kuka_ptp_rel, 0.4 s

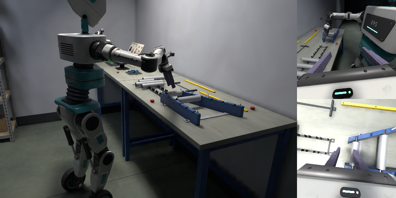R joints 51 78 -49 116 -114 82 56, 471 -415 112, 37 -12 -92, -35 -94 -2, 52. L joints 47 57 -25 113 -45 84 -40, 335 121 305, -25 -88 -41, -97 19 18, 128. Torso joints 386. Base. Camera -734 -1379 523, 68 66 -32, 70 -71 1

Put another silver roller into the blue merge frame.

R: PTP_REL {A1 4.39, A2 -15.82, A3 -2.83, A4 -2.70, A5 -6.70, A6 7.30, A7 8.59}
L: PTP_REL {A1 0.05, A2 0.01, A3 0.01, A4 0.03, A5 0.02, A6 -0.01, A7 0.06}
